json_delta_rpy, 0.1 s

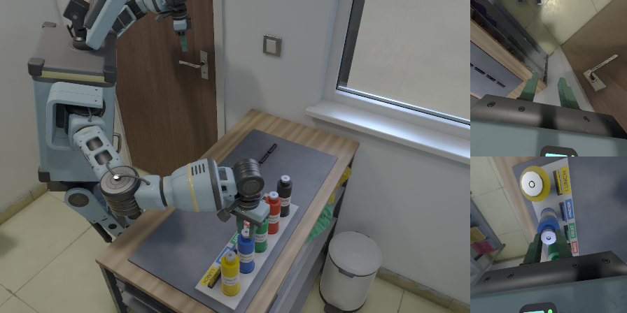R 437 -622 185, 0 0 -100, -69 73 0, 27. L 404 267 358, 8 -1 -100, 17 99 0, 39. Base. Camera 242 -1277 1025, 18 75 -64, 97 -24 0

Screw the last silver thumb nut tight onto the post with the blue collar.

{"right": {"position": {"x": -0.1, "y": -0.4, "z": 0.0}, "rotation": {"roll": 0.0, "pitch": 0.0, "yaw": -9.7}, "grip": 0.16}}
